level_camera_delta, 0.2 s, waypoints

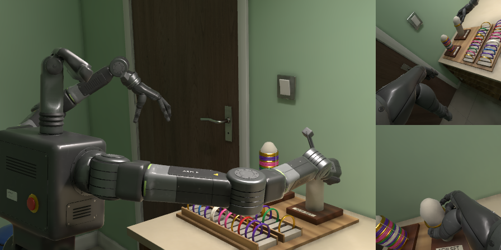R 394 533 1600, -23 54 81, 96 -1 28, 43, tips 15 7 124, 15 84 125, 6 45 63, -10 43 56, -22 42 51. L -145 396 1867, 0 100 0, -99 0 -11, 96, tips 15 12 123, 21 -106 124, 4 -106 125, -13 -107 122, -28 -104 102. Base. Camera 691, -1 22 98, 100 3 0

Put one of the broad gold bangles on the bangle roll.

R499545500495500499485t501512500i502487499m500499500r500500500l501499501 L500500500 B500500500
